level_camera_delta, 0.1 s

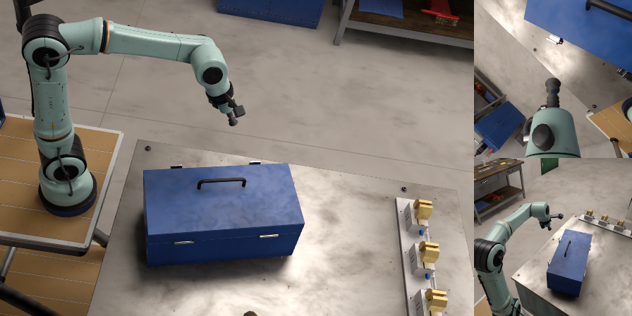R 127 1054 996, 41 91 -3, -65 26 -72, 40. Camera 1326, 10 77 64, 99 -13 0

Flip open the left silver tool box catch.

R538530485499497500500
